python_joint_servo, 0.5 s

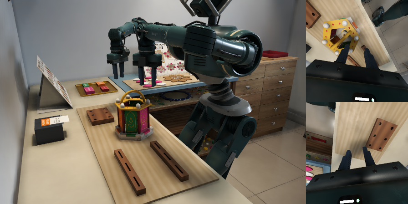R joints 122 59 -118 115 -75 84 111, 404 -266 992, -1 0 -100, 87 50 -1, 34. L joints 105 24 -89 110 105 -92 -54, 371 40 1025, 0 1 -100, -64 77 0, 44. Torso joints 369. Base. Camera 754 944 1294, -39 -86 -34, -91 41 -1
right.servo_j([2.125, 1.034, -2.053, 2.008, -1.316, 1.467, 1.942])
right.gripper.move(0.034)
left.servo_j([1.829, 0.419, -1.556, 1.920, 1.828, -1.607, -0.946])
left.gripper.move(0.044)
torso.move(0.369)
base.move(0.000, 0.000, 0.000)

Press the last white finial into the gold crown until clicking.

right.servo_j([2.127, 1.034, -2.052, 2.007, -1.314, 1.470, 1.942])
left.servo_j([1.803, 0.807, -1.552, 2.052, 1.798, -1.670, -1.196])
torso.move(0.368)
